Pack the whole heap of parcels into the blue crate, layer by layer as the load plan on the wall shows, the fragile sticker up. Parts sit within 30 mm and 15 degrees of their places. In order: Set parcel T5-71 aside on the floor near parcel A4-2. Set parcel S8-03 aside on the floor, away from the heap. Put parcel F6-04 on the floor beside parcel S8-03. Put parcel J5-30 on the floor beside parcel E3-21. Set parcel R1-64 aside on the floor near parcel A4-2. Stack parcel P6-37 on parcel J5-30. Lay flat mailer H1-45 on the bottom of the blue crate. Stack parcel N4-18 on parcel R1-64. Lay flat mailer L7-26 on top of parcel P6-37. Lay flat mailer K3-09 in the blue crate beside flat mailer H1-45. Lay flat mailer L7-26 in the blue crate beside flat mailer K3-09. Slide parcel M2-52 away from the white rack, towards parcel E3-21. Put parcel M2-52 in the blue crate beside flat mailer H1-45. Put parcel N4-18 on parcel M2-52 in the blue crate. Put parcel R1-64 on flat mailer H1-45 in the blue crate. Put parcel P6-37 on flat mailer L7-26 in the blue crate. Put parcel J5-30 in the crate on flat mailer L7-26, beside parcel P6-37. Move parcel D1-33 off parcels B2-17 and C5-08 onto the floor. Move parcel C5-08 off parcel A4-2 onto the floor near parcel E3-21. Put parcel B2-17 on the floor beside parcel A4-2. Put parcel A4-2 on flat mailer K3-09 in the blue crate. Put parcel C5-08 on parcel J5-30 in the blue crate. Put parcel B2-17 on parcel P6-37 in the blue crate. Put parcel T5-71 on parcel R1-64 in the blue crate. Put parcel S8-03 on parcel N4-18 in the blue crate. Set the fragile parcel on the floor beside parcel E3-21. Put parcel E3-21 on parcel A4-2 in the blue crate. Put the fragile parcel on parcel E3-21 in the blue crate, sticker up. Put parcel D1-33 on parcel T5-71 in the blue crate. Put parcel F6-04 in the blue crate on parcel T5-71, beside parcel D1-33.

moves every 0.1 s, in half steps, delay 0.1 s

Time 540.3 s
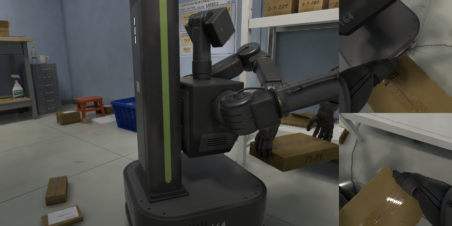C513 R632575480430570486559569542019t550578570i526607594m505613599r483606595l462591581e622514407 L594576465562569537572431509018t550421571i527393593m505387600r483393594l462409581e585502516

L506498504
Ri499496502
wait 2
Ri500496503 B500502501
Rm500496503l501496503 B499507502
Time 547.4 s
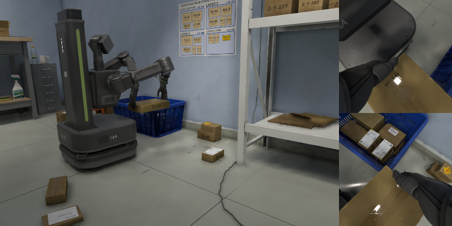C513 R474576721437569465544569558020t550578570i526608593m504613599r482607595l461592581e494513649 L443576696548569554565431530018t550421571i527393593m505388600r483393595l462410582e415501739

R506500462497548503500i500494504 L484498535503546497500m500506504r501504502
R504500463497546505500m501493504 L486498534503544495500i500506503e467482534
R500500468497538505500i500495503m501494504r501493504 L491498530503536495500e468476523
R496500476497528505500 L498498524501526496500r500504503e472472511
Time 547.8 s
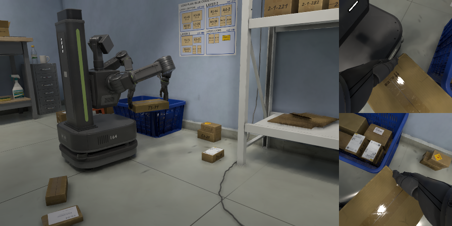C513 R476575717430569481556569546019t550578570i526607593m504613600r482606595l461591582e495512641 L440576699560569541571431513018t550421571i527393593m505387600r483393595l462409582e411500745

R494500483497518503500m500495503r501494504l501495503
Ri500496503 L506498511501508496500
R490500495 L506498506i499507504r500505503
Li499507505m500508504
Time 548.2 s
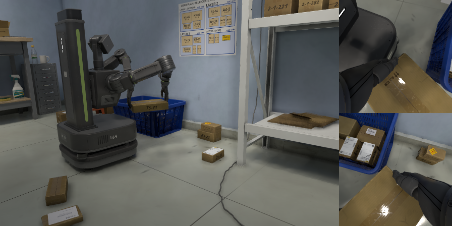C513 R477575715429569488560569540019t550578570i526607593m504613600r482607595l461591582e495511637 L439576701563569535572431507018t550421571i527393593m505387600r483393595l462409582e407497747

Ri500495503m500494504r501493504 Ll501505503
Rm500493504r501492504 Ll501505503
Ri500494503 Li500507504m500507504
B502505501
Ri500495503r501493504 B506514503
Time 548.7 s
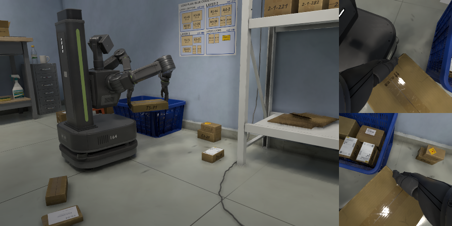C513 R477575715429570488561569540019t550578570i526607593m504612600r482606595l461591582e495511637 L439576701563569535572431507018t550421571i527393593m505388600r483393595l462409582e407497747

Ri500496503m501495503r501494504 B512525506
B516535509
Ri500496502 B520544511
Rm500495503 B523551512
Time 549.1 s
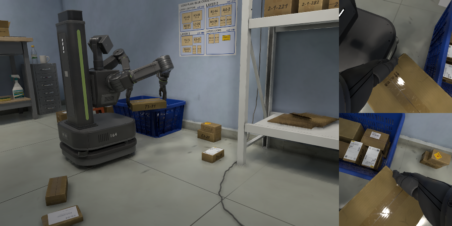C513 R472576729429569487560569541019t550578570i526607593m504613600r482606595l461591582e493511648 L434576715562569536572431508018t550421571i527393593m505388600r483393595l462409582e403497757

Ri500495503m500494503r501493504 Lm500506504r501504502 B526556513
B527560515
B528563515
B528564515
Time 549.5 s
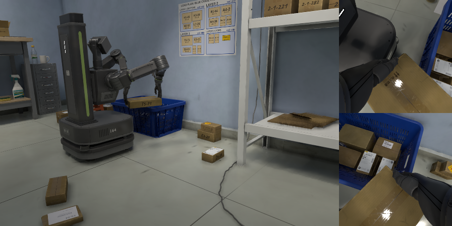C513 R462576758430569484558569543019t550578570i526607593m504612600r482606595l461591582e486511677 L424576742561569538572431511018t550421571i527393593m505387600r483393595l462409582e392497782

Ri500496503m500495503 B528562515
B526559515
B524554513
Ri500495503 B521547511
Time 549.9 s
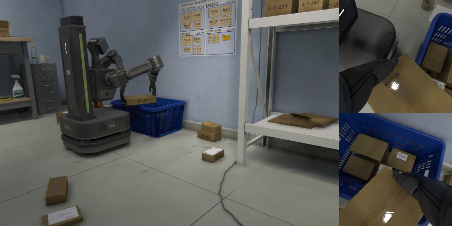C513 R449576788431569481556569546019t550578570i526607593m504613600r482606595l461591582e476511709 L412576771559569541571431514018t550421571i527393593m505387600r483393595l462409582e377497810

Rm500494504 Lr500504503 B518539509
B513529507
B509520505
Lm500507504r500505503
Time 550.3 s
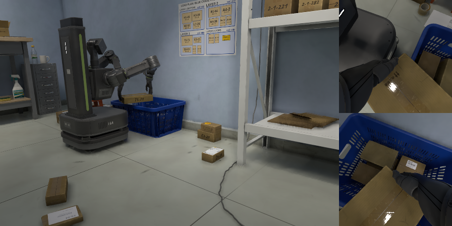C513 R440575806431570479555569547019t550578570i526607594m504613600r482606595l461591582e469511729 L404576787558569542570431516018t550421571i527393593m505387600r483393595l462409582e367497827

Lm500508504
Rr501492504 Li499507504l501505503
hold
hold
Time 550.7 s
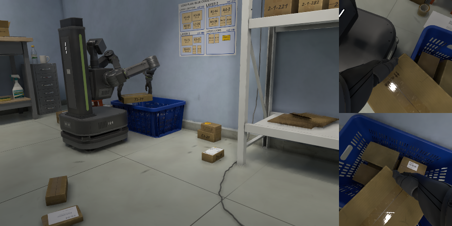C513 R440575807431570479555569547019t550578570i526607594m504613600r482606595l461591582e468511732 L403576788558569543571431516018t550421571i527393593m505388600r483394595l462409582e366497830

R494502500497506505500r501493504 L508500516503502495500i500507504m500507504e492494503
R498502507497510505500 L508500531503508495500e480486509
R504502520497520505500m501494503 L511500558503518495500i500506504m500506503r501504502e457480523
R511502532497530503500 L513500582503528495500l501504502e439490546
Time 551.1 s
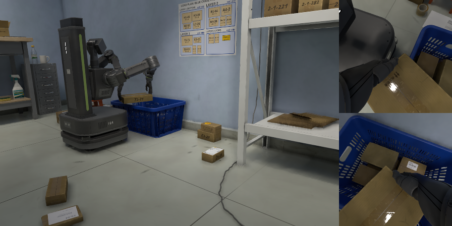C513 R440575808430569481556569546019t550578570i526607594m504613600r482606595l461591582e468511732 L403576790559569541571431514018t550421571i527393593m505388600r483394595l462409582e365496830

R517504543497538503500 L516500604503536495500e422502564
R518504549499544503500 L518500616503542495500e412516576
R519504551499546504500 L521502624503544495500r500504503e406526578
R517504551499546504500m500495503 L521502626503544495500e404532572
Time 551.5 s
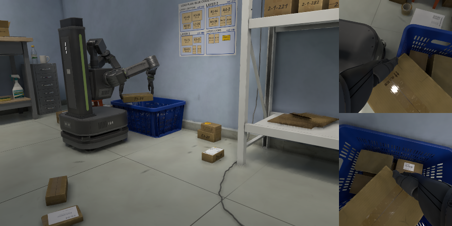C513 R444576815428569494564569534019t550578570i526607593m504613600r482606595l461591582e467511735 L405576805566569529572431501018t550421571i527392593m505387599r483393595l463409581e355496838

R515502552499546504500 L526502626501544496500e408536565
R514504554499548504500 L528500628501544496500r500505503l501505503e412540557
R512502555499548504500i500496502 L531500629503546495500i499508504m500507504e419540548
R508502556501548504500 L531500629502546493500e424550544
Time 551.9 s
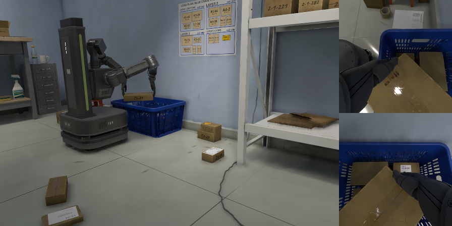C513 R449577824429569511570569518019t550578570i526607593m504613600r482606595l461591582e465510740 L408577823571570512571431484019t550421571i527392593m505387599r483393595l463409581e341501849

R506502557501548504500 L532500626502546493500e435552539
R505502558501548504500 L534502626500544494500i500507505
R503502558501548504500 L536502625500544494500
R501502561501548504500r501493504 L538502624500544494500i500507504
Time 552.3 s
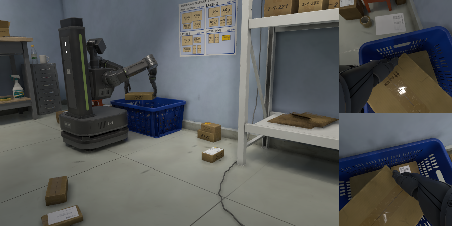C513 R452577833434569528572569500019t550578570i526607593m504613600r482606595l461591581e463510746 L412577842572570494564431467018t550421571i527392593m505387599r483393595l463409581e330508855

R500502561501548504500 L540500624500544494500
R498502562503548503500 L543500623500544494500
R494502565503546503500 L545500620500546494500
R493504566503546503500e472520554 L545502616500544494500i500506504m500506504r501504502
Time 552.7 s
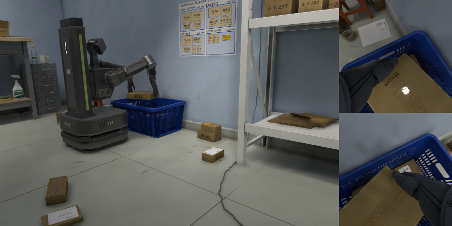C513 R453578842442569543570569483019t550578570i526607593m504613600r482606595l461591581e459509753 L418578860569569477555430453018t550421571i527393593m505387599r483393595l463409581e327515858

R491514562503542503500e474528553 L543514604501540496500i500505504l500504503
R491528554503538503500e478536547 L540528588501534496500m500505503r500503502
R493556540503528503500r500494504e488552540 L531554559501526496500
R492580528e498564530 L522580535i499507504m500507504r500504503l501505503
